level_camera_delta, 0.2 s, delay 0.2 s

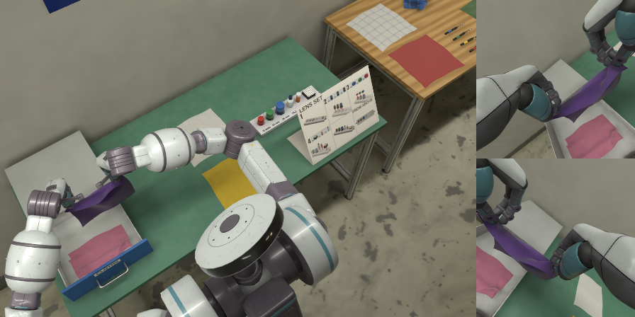R -518 1387 805, 1 100 0, -69 1 73, 0, tips 22 51 152, 30 69 155, 6 68 154. L -668 1386 702, 0 100 0, 43 0 -90, 0, tips 22 -52 151, 30 -70 155, 6 -66 152. Base. Camera 1742, -4 85 53, 100 5 0

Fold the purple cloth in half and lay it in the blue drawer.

R453502456501499501500t502517493i500487495m500494497 L453503454500499500501t502485494i499513495m500500499 B500500500
